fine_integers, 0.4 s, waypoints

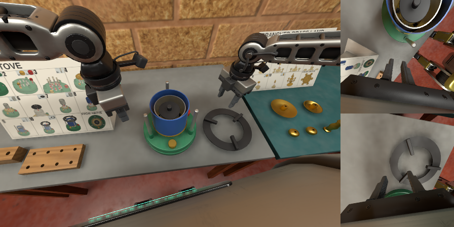R 390 -319 122, -1 0 -100, -97 -24 1, 54. L 346 64 217, 1 1 -100, -98 -20 -1, 21. Base. Head -14 55. Camera 110 -17 521, 55 -14 -82, -24 -97 0
39045,-31877,12241,24708,-19282,-55,5412,34560,6351,21740,-24249,19808,1,2099,0,0,0,-2420,9672

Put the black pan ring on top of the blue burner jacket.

40050,-30476,7604,24717,-19351,-12,5412,36529,13406,16710,-26740,16341,30,2099,-8,-2,-2,-2416,9672
